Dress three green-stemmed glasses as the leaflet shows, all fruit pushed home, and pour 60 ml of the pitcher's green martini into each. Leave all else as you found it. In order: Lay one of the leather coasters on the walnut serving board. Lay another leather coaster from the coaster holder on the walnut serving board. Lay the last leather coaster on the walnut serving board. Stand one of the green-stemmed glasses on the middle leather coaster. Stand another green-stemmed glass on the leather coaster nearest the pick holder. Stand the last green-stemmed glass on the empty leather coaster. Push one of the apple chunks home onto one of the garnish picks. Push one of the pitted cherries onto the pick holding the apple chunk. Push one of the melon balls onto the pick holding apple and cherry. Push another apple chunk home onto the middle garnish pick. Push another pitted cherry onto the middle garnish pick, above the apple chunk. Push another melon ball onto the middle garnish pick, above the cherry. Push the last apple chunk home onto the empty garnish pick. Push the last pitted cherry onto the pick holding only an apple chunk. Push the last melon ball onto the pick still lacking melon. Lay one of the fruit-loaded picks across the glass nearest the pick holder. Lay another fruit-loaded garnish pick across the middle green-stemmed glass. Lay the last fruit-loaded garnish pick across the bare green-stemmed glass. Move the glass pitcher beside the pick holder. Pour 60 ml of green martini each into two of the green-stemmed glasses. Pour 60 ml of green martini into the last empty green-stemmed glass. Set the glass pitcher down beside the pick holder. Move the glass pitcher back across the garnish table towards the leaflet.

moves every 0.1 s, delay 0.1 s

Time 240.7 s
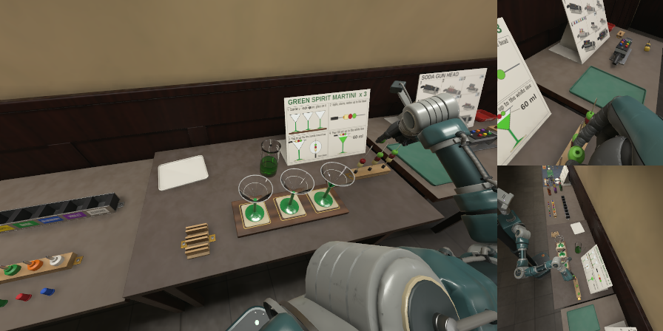C546 R618592370484591539592500539007t515532624i515561625m507545562r490542556l478542550e612579264 E462546

hold
hold
R498499500
R497499500
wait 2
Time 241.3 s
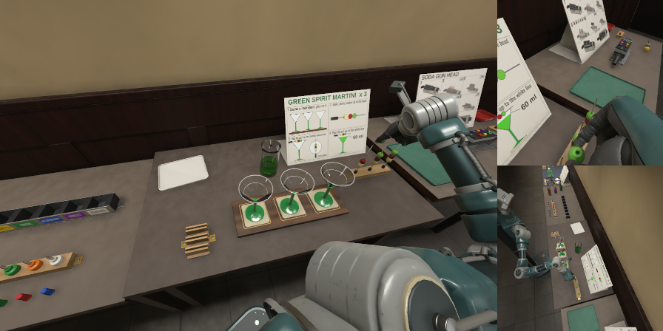C546 R618592371484591539592500538007t515532624i515561625m507545562r490542556l478542550e612579264 E462546

hold
R498502504
R497505508
R497508510
R498509508
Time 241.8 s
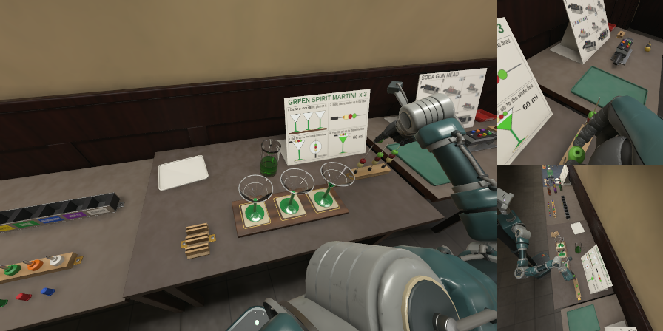C546 R617593372484591539592500539007t515532624i515561625m507545562r490542556l478542550e612579265 E462546

R499508505
R501508502
R502508501
R502508501
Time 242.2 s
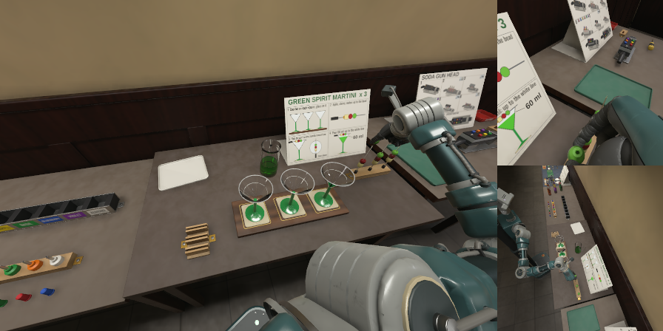C546 R617597375484591539592500539007t515532624i515561625m507545562r490542556l478542550e612579266 E462546

R501505501
hold
hold
hold
